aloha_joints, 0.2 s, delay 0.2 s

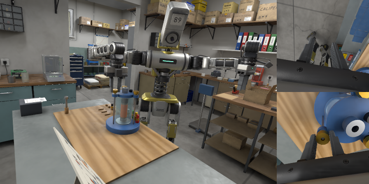R joints 92 65 -82 107 -87 99 13, 418 -311 1085, 1 0 -100, -47 88 0, 29. L joints 101 69 -79 104 -81 109 -108, 402 351 1151, 0 0 -100, 59 -81 0, 37. Torso joints 484. Base. Camera 1218 -205 1301, -96 2 -26, 0 100 9
[1.755, 1.210, -1.387, 1.807, -1.417, 1.902, -1.879, 0.34, 1.603, 1.143, -1.423, 1.863, -1.511, 1.730, 0.235, 0.26, 0.484, 0.000, 0.000, 0.000]

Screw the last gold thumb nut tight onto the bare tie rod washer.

[1.755, 1.210, -1.387, 1.806, -1.417, 1.903, -1.879, 0.34, 1.633, 1.143, -1.459, 1.857, -1.495, 1.721, 1.131, 0.18, 0.484, 0.000, 0.000, 0.000]
